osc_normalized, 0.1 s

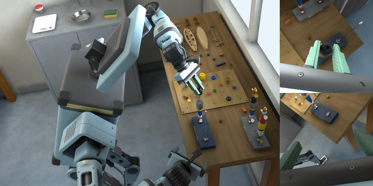R 418 -277 1071, 27 75 -60, 83 -50 -26, 110. L 488 49 1105, 48 -40 -78, -65 -76 -1, 25. Base. Camera 392 -972 2126, -12 71 -70, 99 1 -15

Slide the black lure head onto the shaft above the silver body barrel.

[0.000, 0.000, 0.000, 0.000, 0.000, 0.000, -1.00, 0.007, 0.003, -0.069, -0.008, 0.009, -0.080, 0.60, 0.000, 0.000, 0.000]
